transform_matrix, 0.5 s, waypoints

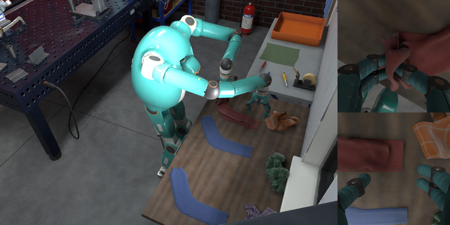R 566 -33 887, 1 0 -100, 100 -2 1, 69, tips 0 -44 146, 12 42 147, -12 43 147. L 328 90 848, -1 1 -100, 54 -84 -1, 0, tips 0 8 142, 12 -9 145, -12 -9 144. Base. Camera 650 -1306 2078, -33 64 -70, 91 42 -4
right matrix: 0.021 1.000 0.005 0.566 1.000 -0.021 0.000 -0.033 0.000 0.005 -1.000 0.887; gripper: 0.069; thumb: 0.000 -0.044 0.146; index: 0.012 0.042 0.147; middle: -0.012 0.043 0.147
left matrix: 0.845 0.535 -0.006 0.328 0.535 -0.845 0.006 0.090 -0.002 -0.008 -1.000 0.848; gripper: 0.000; thumb: 0.000 0.008 0.142; index: 0.012 -0.009 0.145; middle: -0.012 -0.009 0.144
base: 0.000 0.000 0.000

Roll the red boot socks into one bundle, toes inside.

right matrix: 0.021 1.000 0.005 0.566 1.000 -0.021 0.000 -0.034 0.000 0.005 -1.000 0.888; gripper: 0.070; index: 0.012 0.043 0.147
left matrix: 0.845 0.531 -0.062 0.345 0.535 -0.839 0.100 0.065 0.001 -0.118 -0.993 0.858; thumb: 0.000 -0.009 0.133; index: 0.012 0.005 0.139; middle: -0.012 0.005 0.138
